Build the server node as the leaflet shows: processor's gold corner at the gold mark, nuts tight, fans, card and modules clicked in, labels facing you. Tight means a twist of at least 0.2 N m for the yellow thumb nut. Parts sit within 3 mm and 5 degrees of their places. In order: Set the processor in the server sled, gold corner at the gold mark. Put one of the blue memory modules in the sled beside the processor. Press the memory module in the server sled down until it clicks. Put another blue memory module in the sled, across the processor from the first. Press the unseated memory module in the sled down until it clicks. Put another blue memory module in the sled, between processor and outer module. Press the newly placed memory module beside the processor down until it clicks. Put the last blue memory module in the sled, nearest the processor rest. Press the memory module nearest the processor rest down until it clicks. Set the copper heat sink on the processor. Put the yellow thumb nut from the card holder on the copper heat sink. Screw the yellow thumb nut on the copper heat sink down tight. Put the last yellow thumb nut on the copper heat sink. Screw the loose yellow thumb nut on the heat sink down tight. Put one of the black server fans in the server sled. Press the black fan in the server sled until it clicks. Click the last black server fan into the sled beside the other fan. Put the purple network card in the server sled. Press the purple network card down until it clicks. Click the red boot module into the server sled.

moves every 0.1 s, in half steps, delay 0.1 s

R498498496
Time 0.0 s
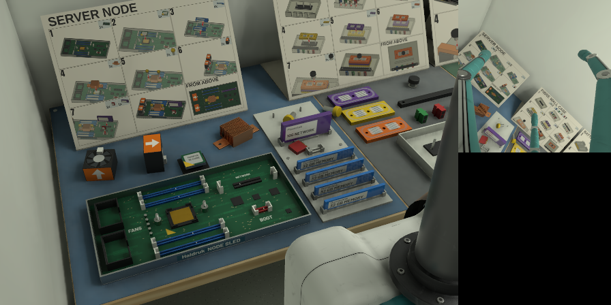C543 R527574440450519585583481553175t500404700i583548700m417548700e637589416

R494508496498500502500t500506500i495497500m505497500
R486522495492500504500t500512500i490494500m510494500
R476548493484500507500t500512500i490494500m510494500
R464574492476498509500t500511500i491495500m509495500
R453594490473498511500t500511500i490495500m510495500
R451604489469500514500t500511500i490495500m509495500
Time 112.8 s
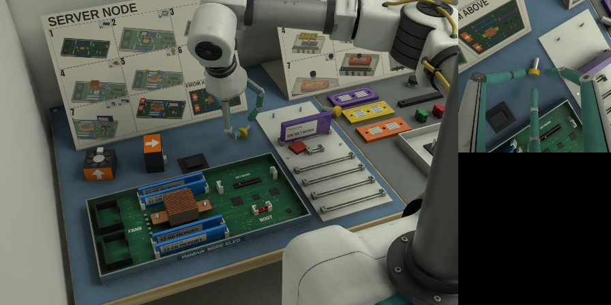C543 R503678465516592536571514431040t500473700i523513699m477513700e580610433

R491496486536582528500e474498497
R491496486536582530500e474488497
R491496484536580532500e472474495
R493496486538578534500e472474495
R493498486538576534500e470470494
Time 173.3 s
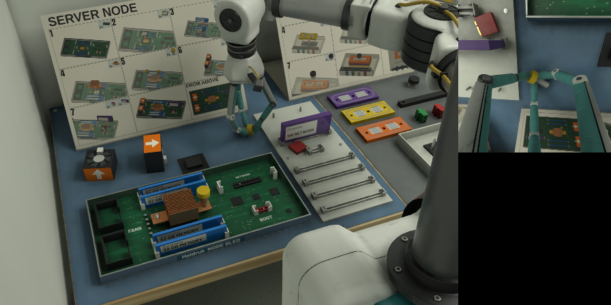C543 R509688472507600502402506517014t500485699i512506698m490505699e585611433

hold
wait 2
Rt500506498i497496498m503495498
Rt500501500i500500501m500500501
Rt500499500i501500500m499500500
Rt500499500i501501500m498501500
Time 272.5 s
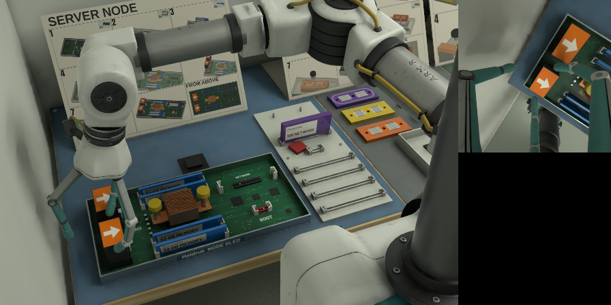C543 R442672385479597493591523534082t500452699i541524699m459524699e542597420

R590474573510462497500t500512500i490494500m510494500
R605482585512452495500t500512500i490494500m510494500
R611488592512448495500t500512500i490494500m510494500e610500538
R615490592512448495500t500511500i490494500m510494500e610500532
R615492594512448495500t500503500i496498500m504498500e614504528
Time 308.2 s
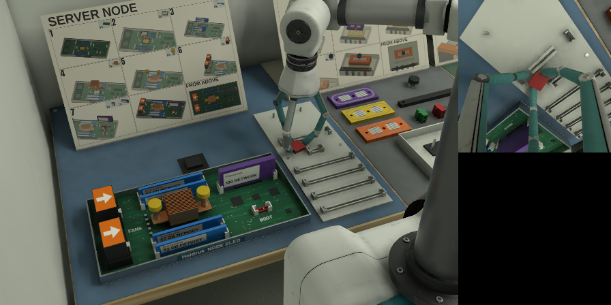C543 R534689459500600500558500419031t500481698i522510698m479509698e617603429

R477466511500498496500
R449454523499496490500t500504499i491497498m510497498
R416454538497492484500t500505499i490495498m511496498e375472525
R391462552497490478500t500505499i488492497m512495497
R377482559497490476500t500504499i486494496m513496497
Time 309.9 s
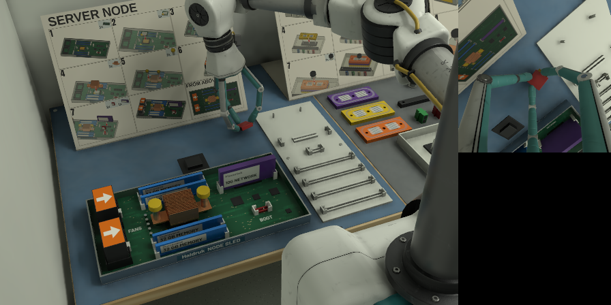C543 R505686475521598497564484425023t500488696i521508699m482504698e566604431

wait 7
R500500496504500502500
R502502496508500506500
R504504492517500513500
R505508490523500519500
R507510488527500521500
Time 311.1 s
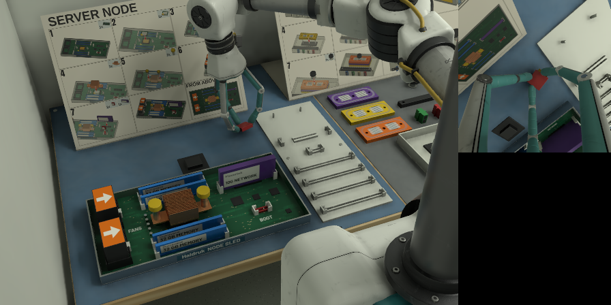C543 R505687475518598501564489424023t500488696i521508699m482504698e569603431

R505510488527500523500
R503510488523500519500
R501506490517500515500
hold
R500500494
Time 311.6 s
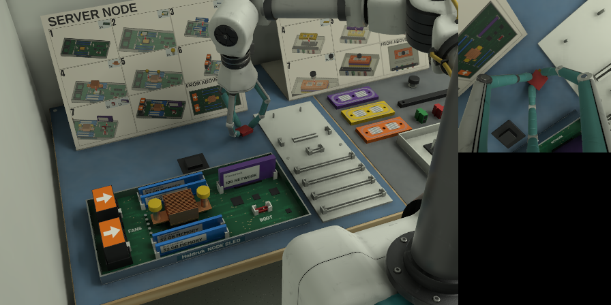C543 R505689474505598518564510424023t500488696i521508699m482504698e584600433

hold
hold
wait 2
R498496500t500498501i488497497m510500498
R496496500t500491502i495501499m502505500
R496496502t500485503i502505500m495509501
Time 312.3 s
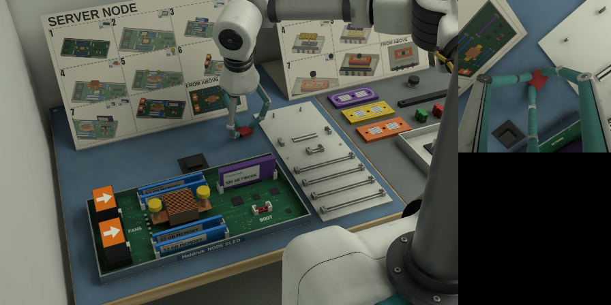C543 R505689474503598519564513424023t500488696i521508699m482504698e586600433

R494496502t500486502i504506500m493510501
Ri505506501m493508501
R494496502i503503501
hold
R494498500i500499500m497502501
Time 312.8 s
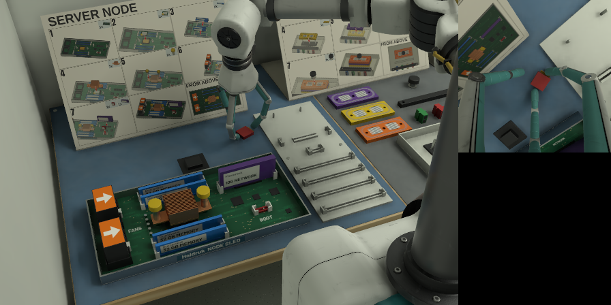C543 R504689475503598519564513424046t500471699i526515700m476515699e585600433

R496498500
Rm497500501
hold
Rm497499501
Rm497498501
hold
R498494496
R498484494m497498501
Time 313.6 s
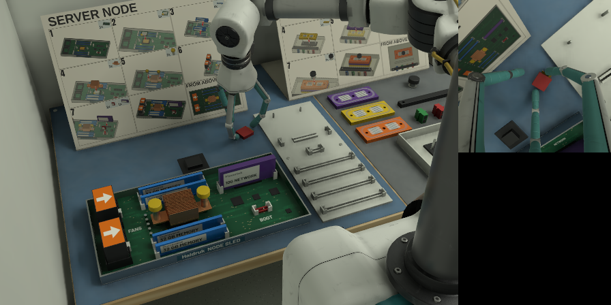C543 R504689475503598519564512424046t500471699i526515700m475516700e584601433

R496472492504506500500m497498500
R495460488508514498500m501499500
R491460482514530493500t500502500i497498499m505499499
R485470477519546489500t500506499i491495498m511496498
R481482477527562487500t500501500i498499500m503500499
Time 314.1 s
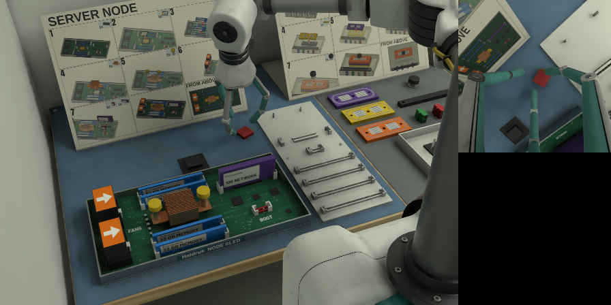C543 R503684474505597522559514421046t500471699i525514700m474514700e583597432

R477490475533570484500m499501500
R477494477539574486500t500498501
R477496475545574488500
R479498477550572491500
R479500475552570493500e386502464
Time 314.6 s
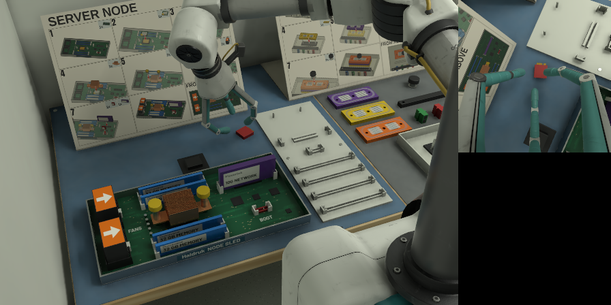C543 R501681471528589535520530407041t500473700i523513699m477514699e565593429

R479502477556568495500e388512460
R479502477558566497500
R479506477562562499500
R479506477564558501500
R481508479566554501500
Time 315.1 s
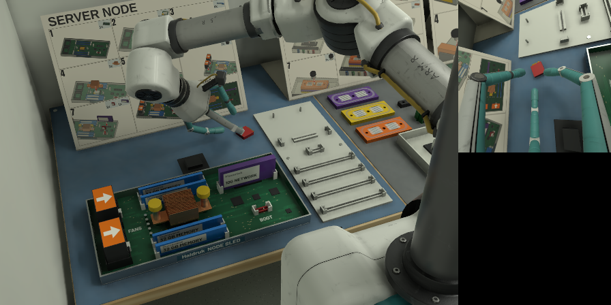C543 R498681468551572547480563425041t500473700i523513699m477514699e543595421

R485510483564548501500
R493512488554538501500
R506514500538526502500
R512512505
hold
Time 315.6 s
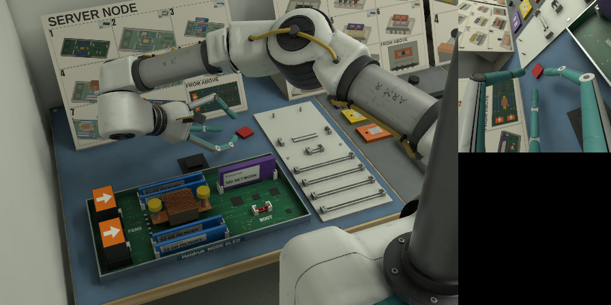C543 R497682465567552554462586465041t500473700i523513699m477514699e528604412

hold
hold
hold
R506502504
R515506509
R525512517
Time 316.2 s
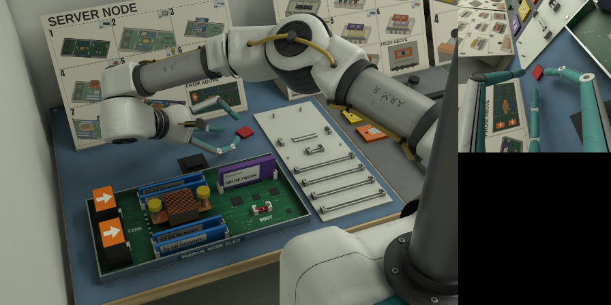C543 R498683466568550554461587469041t500473700i523513699m477514699e528605413

R531516522
R531518522
R527518521
R521514515
R515508509
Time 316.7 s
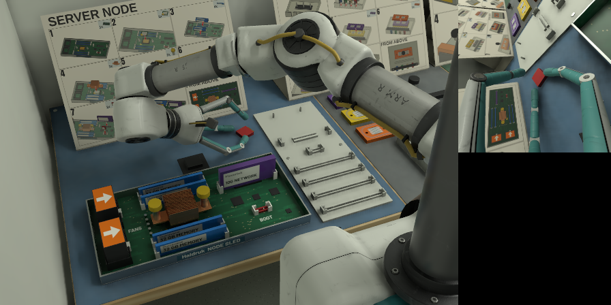C543 R504687471568550554461586469041t500473700i523513699m477514699e532606415

hold
R504500500
hold
Rt500503500i498499500m502500501
Rt500506500i496498500m507497501
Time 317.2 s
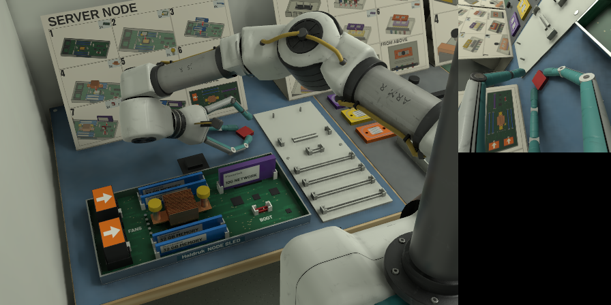C543 R506688472567550554461586469041t500473700i523513699m476513699e533607416

Ri496498500m509496500
Rt500506500i496498500m505498500
Rt500502500i498500500m503499499
Rt500505498i492497498m508496497
Rt500508497i486493496m514493495
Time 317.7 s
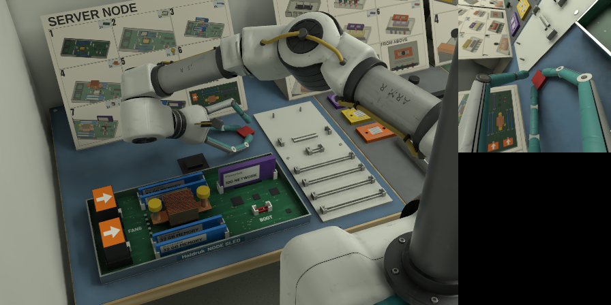C543 R506688472568550554461586469030t500481700i521511700m481510700e533607416

Rt500511496i481491493m519491493
Rt500508497
Ri482494494
hold
hold
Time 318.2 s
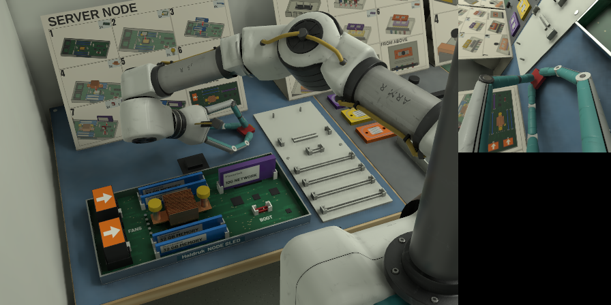C543 R506688472568550554461586469018t500493695i520505698m483503698e533607416

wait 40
R500490498
R500482498
R506470496492498498500
R514464493480496499500
R528462491460492498500
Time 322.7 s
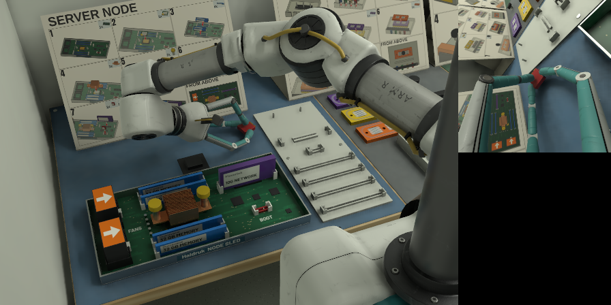C543 R506686472567551553461586467018t500493695i520505698m483503698e533605417

R539466488442488497500
R549470487430484498500
R555472485422480500500
R557476485420478504500
R559476485418474508500
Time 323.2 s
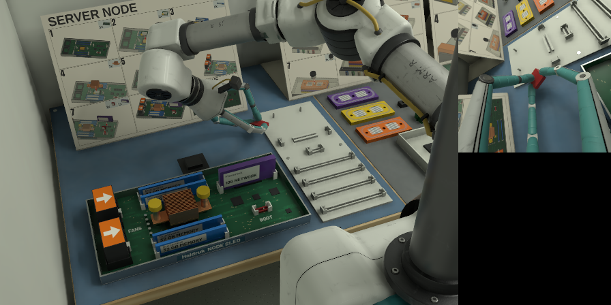C543 R515681469564569534467564431018t500493695i520505698m483503698e547597423

R559480485421472514500
R559480485421470518500
R559482485423466522500
R561482485425464524500
R561484485427464530500
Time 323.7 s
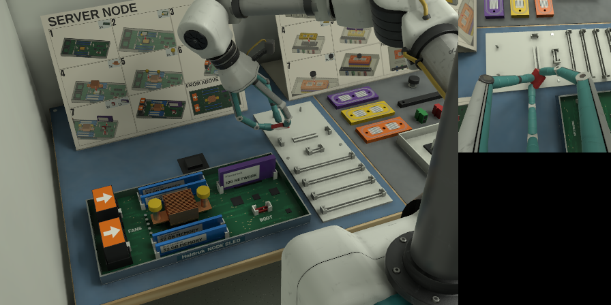C543 R526679464551586503481514403018t500493695i520505698m483503698e568596430

R561486485430464534500e585512512
R561486485434462538500e585512508
R561488485436462543500e584522506
R561490485440462547500e586534503
R559496485444464547500
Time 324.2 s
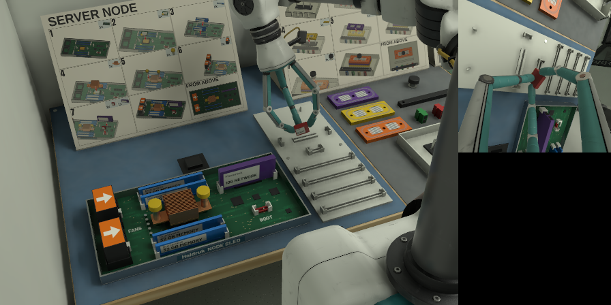C543 R537677459532590471510467406018t500493695i520505698m483503698e587598432

R547508487458472538500
R530516490471482526500
R516516493485490513500
hold
hold
